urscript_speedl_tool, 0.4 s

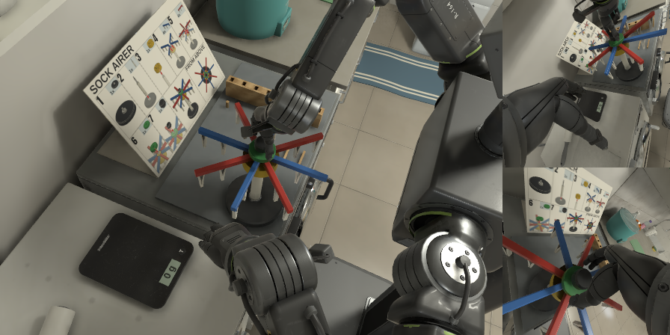R 70 674 508, 3 99 -13, -26 13 96, 60, tips 12 3 104, 20 76 105, 5 76 105, -8 34 54, -18 33 48. L 20 595 218, 4 100 -8, 50 -8 -86, 81, tips 13 10 103, 18 -89 104, 3 -90 105, -11 -90 102, -24 -88 86. Base. Camera 939, 6 83 55, 100 -7 0

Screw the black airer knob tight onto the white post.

speedl(in_tool([-0.091, 0.005, -0.141, -0.04, -0.13, -0.94]), a=5) # right
rq_move(64) # right
set_thumb([0.000, 0.000, 0.000]) # right
set_index([0.000, 0.000, 0.000]) # right
set_middle([0.000, 0.000, 0.000]) # right
set_ring([0.000, 0.000, 0.000]) # right
set_little([0.000, 0.000, 0.003]) # right
speedl(in_tool([0.000, 0.001, 0.000, 0.00, 0.00, 0.00]), a=5) # left
rq_move(0) # left
set_thumb([0.000, 0.000, 0.000]) # left
set_index([0.000, 0.000, 0.000]) # left
set_middle([0.000, 0.000, 0.000]) # left
set_ring([0.000, 0.000, 0.000]) # left
set_little([0.000, 0.000, 0.000]) # left
set_base([0.000, 0.000, 0.000])
